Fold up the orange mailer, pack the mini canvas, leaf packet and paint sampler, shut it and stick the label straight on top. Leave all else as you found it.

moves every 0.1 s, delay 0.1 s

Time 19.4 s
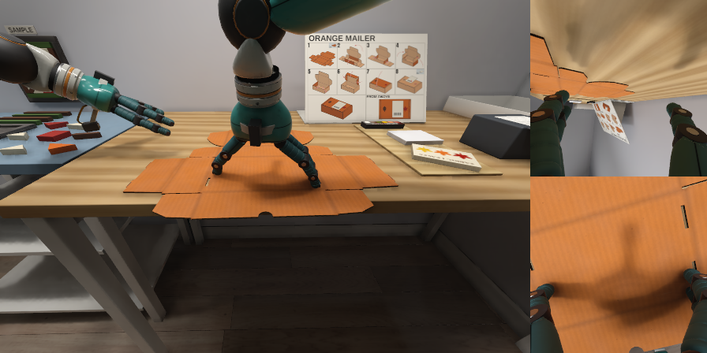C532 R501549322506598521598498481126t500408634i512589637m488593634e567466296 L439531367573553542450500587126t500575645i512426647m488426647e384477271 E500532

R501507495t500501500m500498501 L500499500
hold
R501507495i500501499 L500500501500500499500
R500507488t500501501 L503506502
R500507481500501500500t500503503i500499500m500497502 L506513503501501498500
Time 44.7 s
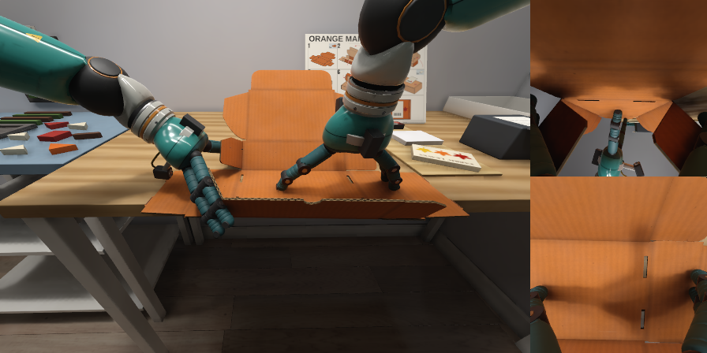C532 R533550316502598521600497505126t500403631i512594634m488596632e598461287 L492546316577564496507498600126t500603625i512398629m488397628e393473280 E500532

Rt500515509 L501497501i500513508
L500496502499499500500i500513508
L500495502499499499500t500499500i500512508m500498499
Rt500516509m500486506 L499495501i500513508
L498495501t500499501i500502502m500502502
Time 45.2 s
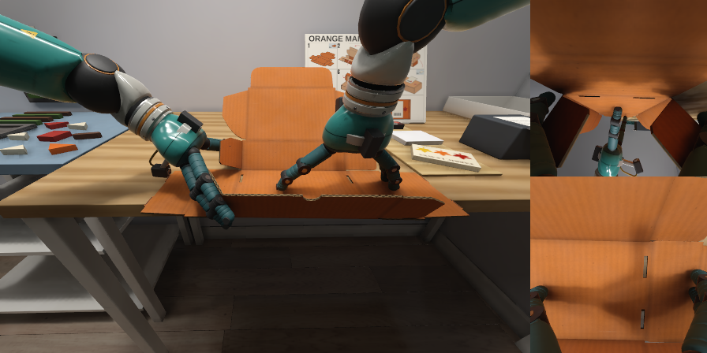C532 R533549316502598521600497505126t500403631i512594634m488596633e598461287 L492544316577563496507499600126t500602625i512415640m488398629e393473280 E500532

L498496501500500500500t500491506i500504501m500512508
Rt500516510 L499496501499500499500t500482512i500512504m500519512
Rm500486506 L500497501t500476514i500520506m500521512
L500497501i500519506m500514508
L500496501t500475512i500531509m500520508
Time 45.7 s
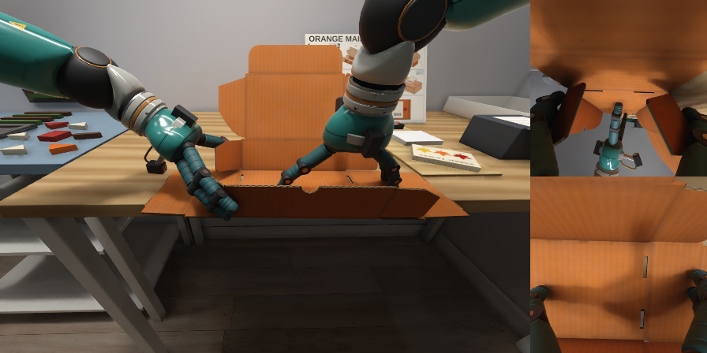C532 R533549316501598521600497505126t500404631i512594634m488595633e598460287 L491542316578562495506499600126t500586636i512424643m488416640e391472279 E500532

L500496501499500499500t500478510i500533509m500516506
Rt500516510 L501497502m500519506
Rm500487506 Lt500481507i500534504m500518506
Lt500486506i500525503m500513505
Rt500516509 Lt500493503i500519503m500506503
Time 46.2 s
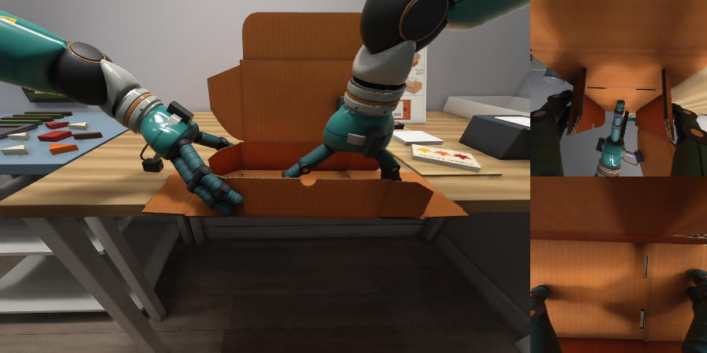C532 R533549317501598521600498505126t500405632i512594634m488594633e598460287 L490541315578562495507499600125t500575644i512432648m488433647e390472278 E500532

Lt500496502i500514502m500501501
L504501504t500499500i500511502m500499500
Lt500501500i500509502m500497499
Lt500501500i500507502m500496499
Lt500502499i500505501m500495498
